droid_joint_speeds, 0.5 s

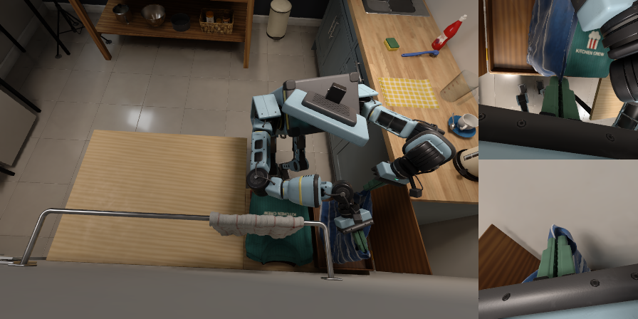R joints 126 22 -67 91 36 -73 64, 709 -59 318, 92 18 -36, 13 -98 -15, 2. L joints 149 17 -71 73 112 -100 51, 517 23 364, 11 -35 -93, -30 -90 30, 3. Torso joints 322. Base. Camera 663 -520 1131, -40 11 -91, 19 98 4

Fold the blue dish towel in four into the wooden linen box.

[-0.04, -0.26, -0.03, -0.36, 0.18, 0.01, 0.01, 1.00, -0.07, 0.28, -0.13, 0.49, -0.22, 0.18, 0.06, 1.00, -0.002, 0.000, 0.000, 0.000]
